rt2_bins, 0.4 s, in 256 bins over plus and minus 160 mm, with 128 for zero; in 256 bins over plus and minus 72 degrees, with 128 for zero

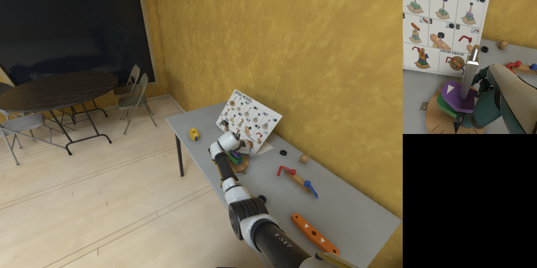R 641 -368 111, 42 0 -91, 0 -100 0, 42, tips 15 8 124, 15 86 126, 6 43 73, -10 40 63, -21 39 58. Base. Camera 85 -25 721, 76 -19 -63, -24 -97 0

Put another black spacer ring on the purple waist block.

0 93 91 143 128 124 136 147 128 129 128 128 126 128 128 128 129 128 128 130 128 128 129 128 128 128
